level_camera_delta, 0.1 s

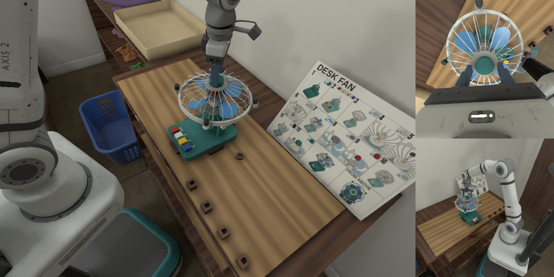R 40 407 567, 0 100 0, -23 0 -97, 58. Base. Camera 674, 2 78 63, 100 -3 0

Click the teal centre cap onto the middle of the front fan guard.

R492479494500500500500 B500500500
